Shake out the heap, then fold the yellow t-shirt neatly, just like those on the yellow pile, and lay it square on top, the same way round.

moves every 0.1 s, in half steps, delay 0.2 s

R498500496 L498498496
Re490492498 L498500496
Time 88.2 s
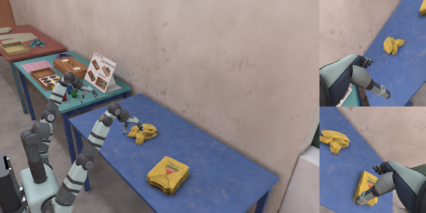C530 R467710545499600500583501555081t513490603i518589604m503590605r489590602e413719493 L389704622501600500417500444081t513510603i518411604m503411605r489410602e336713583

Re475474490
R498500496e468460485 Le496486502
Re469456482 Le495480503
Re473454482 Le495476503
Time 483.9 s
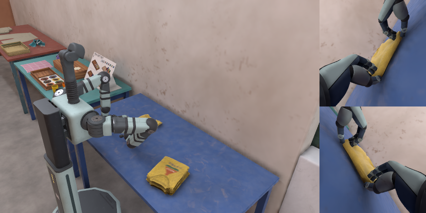C530 R470779634527584547528446580011t513526604i518550606m503550605r490549602e490712561 L447778660547584528420554473013t513473604i518447605m503447605r489450603e407682658

Rt500505500i500493500m500494500r500494500 Lt500497500i500505500m500504500r500506500
Rt500507500i500492498m500493499r500494500 Lt500495500i500506500m500505500r500505500
Rt499508499m500493499r500495499 Lt500494500i500507500m500505500r500505500
Rt500513496i499492497m500495497 Lt500494500i500508499m500505500
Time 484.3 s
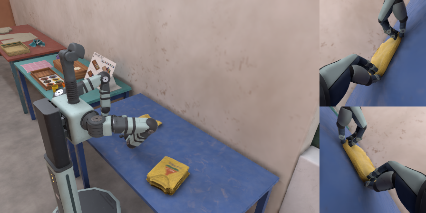C530 R470779634527584547528446580004t513528606i518545606m503545607r489542603e490712561 L447778660547584528420554473007t513471605i518451606m503451605r489457602e407682658

Rt503530487i497483492m501490494 Lt500493500i500509498m500505500
Rt505543475i496475486m502486492 Lt500492499i500509497m500506499
Rt506545471i495472484m502485491 Lt500496498i499504499m500507499
Lt501477492i498513495m501507497
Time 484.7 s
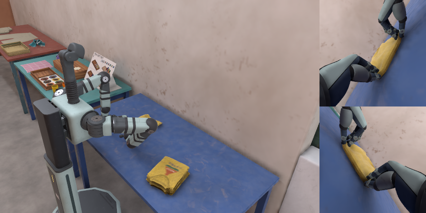C530 R470779634527584547528446580001t513529606i519543606m502543606r489538602e490712561 L447778660547584528420554473001t513469606i519455606m503456606r489461602e407682658

Rm502485491 Lt504461482i496521490m501510494
Lt506452471i495527484m502513491
Rt506545471
Lt509459472i495524485
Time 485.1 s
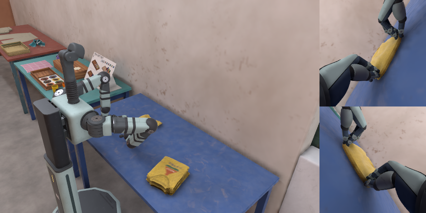C530 R470779634527584547528446580000t513529606i518542605m503543606r489538602e490712561 L447778659547584527420554473000t511462605i519460605m502459606r489462602e407682658

R498502501 L500502500t508469477
hold
R496502500
L497502499
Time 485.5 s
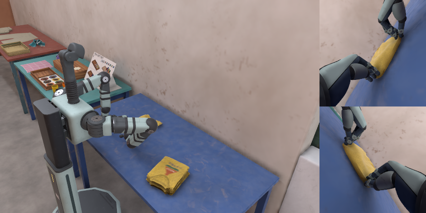C530 R470779635527584547528446580000t513529606i518541605m503543606r489538602e490712561 L447778660547584528420554473000t511451601i518464603m503461604r489462602e407682658

R497502499
R497504499
L499500498
hold
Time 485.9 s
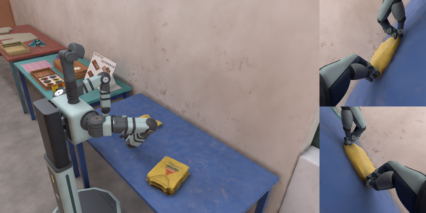C530 R470779635527584547528446580000t513529606i518541605m503543606r489538602e490712561 L447779660547584528420554473000t511450601i518464603m503461604r489462602e407682658

L498500501
hold
hold
hold
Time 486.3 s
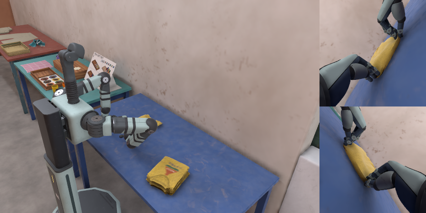C530 R470779635527584547528446579000t513529606i518542605m503543606r489538602e490712561 L447779660547584528420554473000t511450600i518464603m503461604r489462602e407683658

hold
hold
L498500501
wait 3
R497500499 L497496499
R497496499 L496492496
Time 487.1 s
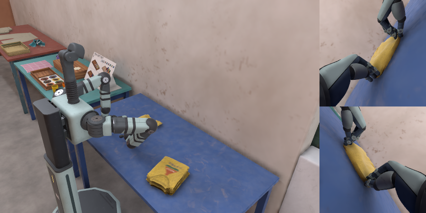C530 R470779635527584547528446579000t513529606i518542605m503543606r489538602e490712561 L447779660547584528420554473000t511449600i518464603m503461604r489462602e408683658

R497494499 L493486495
R497492499 L490486494
R497490499 L492486493
R497492499 L493490495
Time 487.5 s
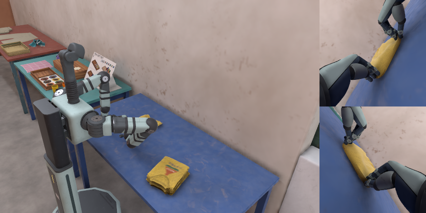C530 R470778635527584547528446580000t513529606i518542605m503543606r489538602e490711561 L446777659547584528420554473000t511449600i518464603m503461604r489462602e407681659

L496494497
Lm502511494
hold
Lt502514505i500495502m500494503r500496500
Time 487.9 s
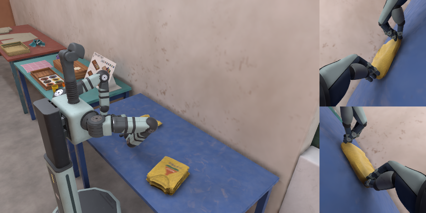C530 R470777635527584547528446580000t513529606i518541605m503543606r489538602e490710561 L445775658547584528420554473000t511449600i518463603m503462604r489462602e405680660

hold
Lt501514504i500496501m499492503
R497498499 Lt500516504i501495500m498488504r500495501
R497496499 L496498497t500525505i502485501m498478504r500489501
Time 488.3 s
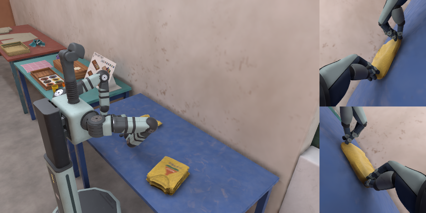C530 R470777635527584547528446580000t513529606i518541605m503543606r489538602e490710561 L445775658547584528420554473000t511452601i518459605m504466601r489458602e405680660

R497494499 L496498497502500499500t500531505i501477501m498471505r500481500
R497492499 Li502478501m497473505r501485500
R497492499 L498498496t498533505i502478502m498479506r501491499
R496490497 L498498496501500497500t499519501i500489501m500488502r500494499
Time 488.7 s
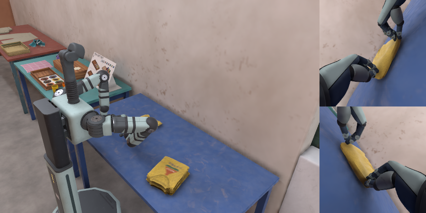C530 R470777635527584547528446580000t513529606i518541605m503542606r489538602e490710561 L445775658548583528420554473000t512457600i519453603m503455600r489444603e405680661

R496490497 L496498497i499496501
R497490499 L497498495502500499500t501503500m501497500r500497500
R497490499 L497498495502500499500i499500500
R496490500
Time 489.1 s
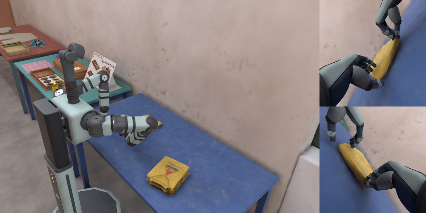C530 R470775635527584547528446580000t513529606i518541605m503542606r489538602e490708560 L445775657548583529421555474039t511486605i520434605m502435605r489436602e405681661

R496492500 L496498497502500499500i499501500
R497492499 Lt501499500i499501500m501500501
R497492499 L496498497501500497500
hold
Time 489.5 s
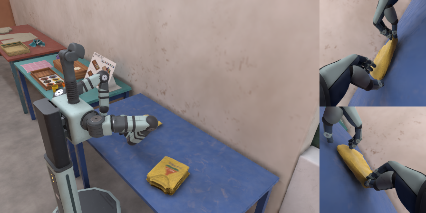C530 R470773635527584547528446580000t513529606i518541605m503542606r489538602e490707560 L445775657549582530421556474039t512487605i519435605m503435605r490435602e405682662

hold
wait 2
L502502499
L504506498
L506508499499500503500
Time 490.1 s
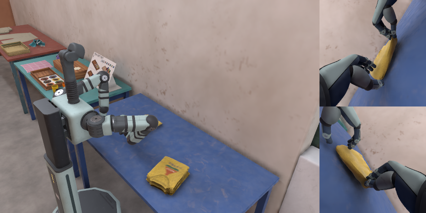C530 R470772635527584547528446580000t513529606i518541605m503542606r489538602e491706560 L445775657550581530422557475038t512486605i518435605m504435606r490435602e405682662

L510510502497500504500
L512508505496500502500
R496498497 L512504505
L515504508498500501500t501502500
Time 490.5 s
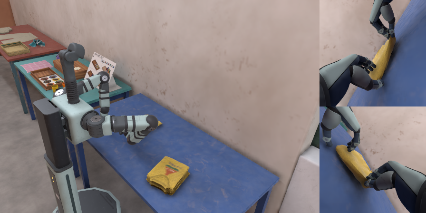C530 R470772635527584547528446580000t513529606i518541605m503542606r489538602e491706560 L447776657548582529421556474037t512485605i518435605m504435606r490435602e405683662

L514504511t501503500
L511504508
L507502505500500500500t500505501
L504502503t500505501
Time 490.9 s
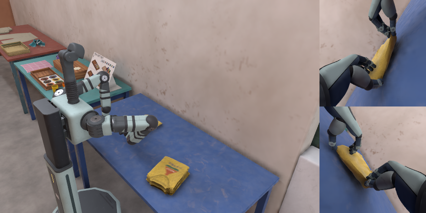C530 R470772635527584547528446580000t513529606i518541605m503542606r489538602e491706560 L450777658548583528420554473035t513483604i518435605m504435606r490435602e405682661

Lt500505501
Lt500505501
Lt500505500
Lt500501500i500502500m500502500r500502500
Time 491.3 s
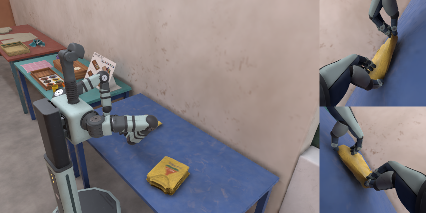C530 R470772634527584547528446580000t513529606i518541605m503542606r489538602e491706560 L451777659547584528420554473037t513485605i518435605m504435606r490435602e405682661

Lt500496500i500505500m500506500r500505500
Li500505500
L498504501t500497500i500505500m500506499r500505500
Lt500497500i500505500m500506499r500505500
Lt500497500i500505500m500505500r500505500
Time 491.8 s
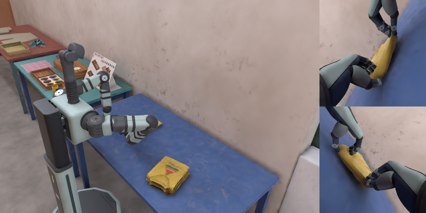C530 R470772635527584547528446580000t513529606i518542605m503542606r489538602e491706560 L451777659547584528420554473028t513480604i518440605m504440606r490440602e405682661

Lt500497500i500505500m500505500r500505500
Lt500497500i500506500m500505500r500505500
Lt500496500i500506500m500505500r500505500
Lt500496500i500506500m500505500r500505500
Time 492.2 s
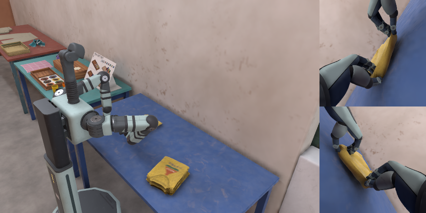C530 R470772635527584547528446580000t513529606i518542605m503542606r489538602e491706560 L451778659547584528420554473019t513478604i518446606m504447605r490446602e406682661

Lt500496500i500507500m500505500r500505500
Lt500495500i499507500m500506500r500505500
Lt499495500i499508499m500506500r500505500
Lt499494499i500509497m500506499r500505500
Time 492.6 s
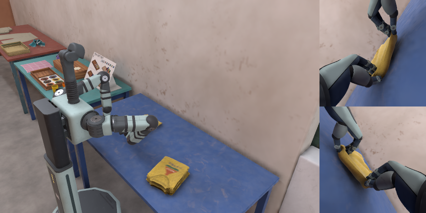C530 R470772635527584547528446580000t513529606i518542605m503542606r489538602e491706560 L451778659548583528420554473010t513475605i518452607m504452606r490452602e406682661

Lt500493499i500508497m500507499r500505500
Lt500495499i500504499m500502499r500506500
Lt502480493i498512495m500506496
Lt504465483i497521490m501511493
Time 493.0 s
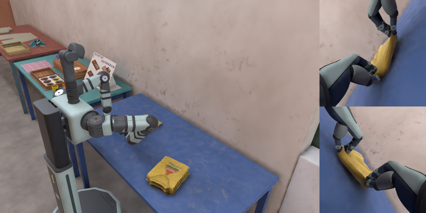C530 R470772635527584547528446580000t513529606i518542605m503543606r489538602e491706560 L451777659548583528420554473005t513474605i519456606m503457607r490458603e406682661

Lt506457474i497527485m501514492
hold
Lt506459474i497527484m501514492
Lt506459474i497528484
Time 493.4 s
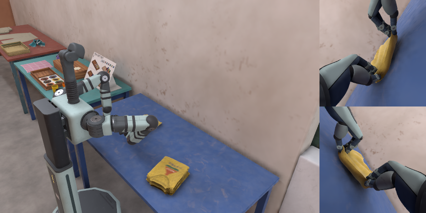C530 R470772635527584547528446580000t513529606i518542605m503542606r489538602e491706560 L451777659548583528420554473001t513471605i518457606m504457606r489460603e406682661

L497502499
Lm501515492
L496500500t506458474
L496500500i496528484
Lt506458473m502515491
L497502499i496528483
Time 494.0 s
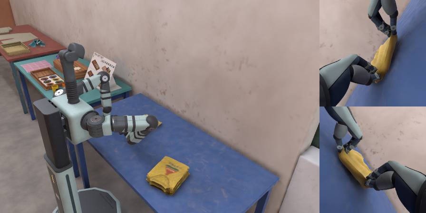C530 R470772635527584547528446580000t513529606i518542605m503542606r489538602e491706560 L451777659548583528420554473001t513471605i518457606m503458606r489461603e406682661

hold
L495502498t506457473
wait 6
R497498499 L497498499
L497494499499500503500
R497496499498500501500 L497490499497500504500
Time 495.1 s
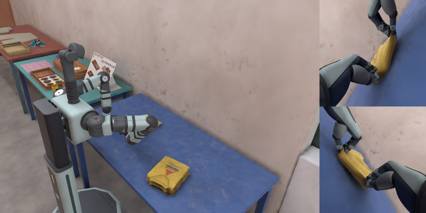C530 R470772635527584547528446580000t513529606i518542605m503542606r489538602e491706560 L450778659548583528421554473001t513470605i518456606m503458606r489461603e406683661

R498494501496500504500 L498484501497500504500
R498490501494500505500 L498474501496500504500
R497484499494500505500 L498466501494500505500
R496478502493498508500 L498460501492500506500e454468537
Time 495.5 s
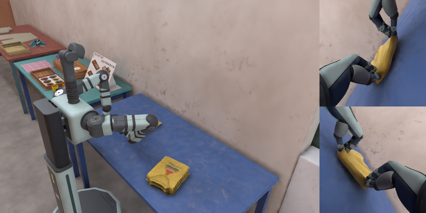C530 R470772635526585546529448580000t513529606i518542605m503542606r489538602e491703560 L450776659546585527419552473001t513470605i518456606m503458606r489461603e404680663

R499472503491498509500 L501454502491500509500e442470545
R499464503489500510500 L502450504489500510500e438468542
R501458502488500513500 L502444504489500510500e442462527
R504450504487500513500 L503440505488500513500
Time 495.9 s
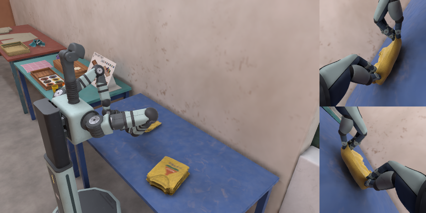C530 R470767635521588542531454583000t513529606i518542605m503542606r489538602e490690557 L450768659541588522417546470001t513470605i518457606m503458606r489461603e394673670

R509442504485502514500 L506438508487500513500
R513434507483502515500 L510436511485500514500
R512434510483500515500 L512436510485500514500
R512432510485500514500 L513434512486500516500
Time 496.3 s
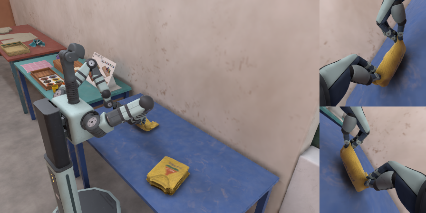C530 R471757637512593534534464587000t513529606i518541605m503542606r489538602e483669555 L451756660533593514413536466001t513471605i518457606m503458606r489461603e382663673

R512432510484502513500 L513434512488500515500
R513432512485500514500 L513432513487500513500
R512432514485500514500 L513432513485500514500
R511434512487500513500 L512434514487500513500
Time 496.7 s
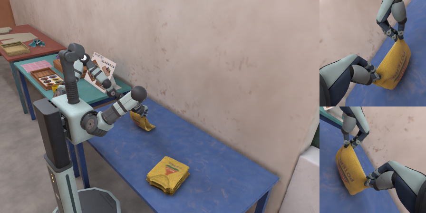C530 R474743639503597523538478590000t513529606i518541605m503542606r489538602e474655552 L454742663522597504410522463001t513471605i518457606m503458606r489461603e372653671

R510436511488500511500 L510438511488500513500
R509440509491500509500 L508442507489500510500
R505446506493500508500 L505446506493500508500
R504454504494498505500 L505452506495500507500
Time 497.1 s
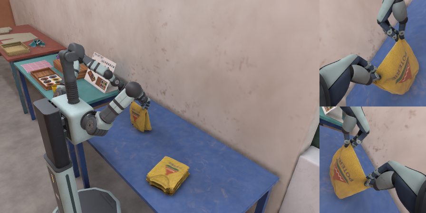C530 R477729641493599513540491591000t513529606i518541605m503542606r489538602e468648550 L456728665513599493408509461001t513471605i518457606m503458606r489461603e367648668

R502460504494498505500 L504460504496500504500
R502468504496500504500 L502470504496500504500
R501478502 L501478502e503500501
R500484500498500501500 L500484500498500501500e504502503
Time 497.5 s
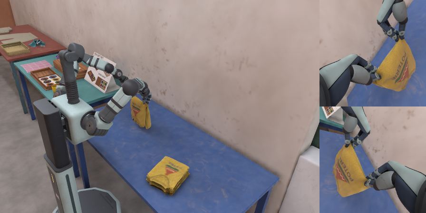C530 R478718642487599508540498592000t513529606i518541605m503542606r489538602e465646549 L458717667508599489408503461001t513471605i518457606m503458606r489461603e365646666

R499490498 L499490498498500501500e504502503
hold
hold
hold
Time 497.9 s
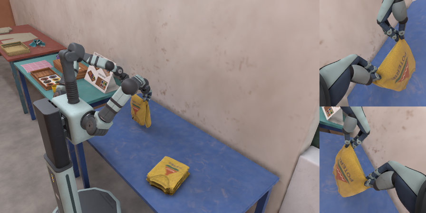C530 R479715643486599506540500592000t513529606i518541605m503542606r489538602e464645550 L458714667506599487408501461001t513471605i518457606m503458606r489461603e365645666

R497498499
L497498499
hold
hold
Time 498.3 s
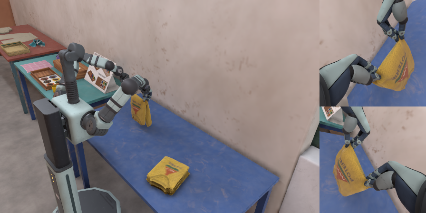C530 R479715643486599506540500592000t513529606i518541605m503542606r489538602e464644550 L458714667506599487408500461001t513471605i518457606m503458606r489461603e365645666

hold
hold
hold
hold
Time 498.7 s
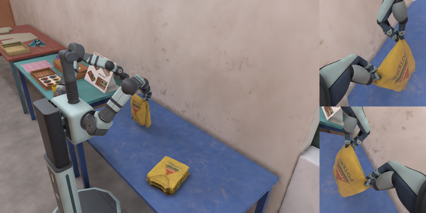C530 R479715643486599506540500592000t513529606i518541605m503542606r489538602e464644550 L458714667506599487408500461001t513471605i518457606m503458606r489461603e365645666

hold
hold
hold
hold
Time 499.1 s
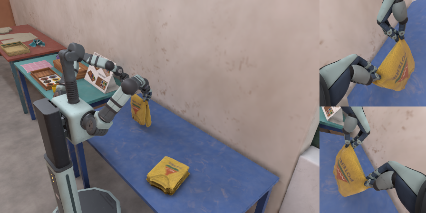C530 R479715643486599506540500592000t513529606i518541605m503542606r489538602e464644550 L458714667506599487408500461001t513471605i518457606m503458606r489461603e365645666

hold
hold
hold
hold
hold
hold
hold
hold
hold
hold
hold
hold
hold
hold
hold
hold
hold
hold
Li496527484
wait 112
R495498498 L495498498
R489496496 L489496496
R481492494 L482492496
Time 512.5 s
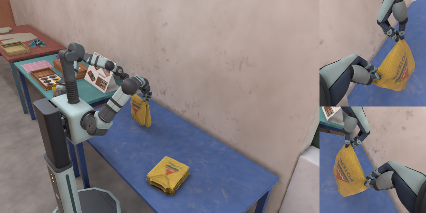C530 R479715643486599506540500592000t513529606i518541605m503542606r489538602e464644550 L458714667506599487408500461001t513471605i518457606m503458606r489461603e365645666

R475488490500502500500e496498493 L474488493
R467486488 L467486488500502500500
R461484484498502501500 L460484482
R456484480 L458482479498502501500
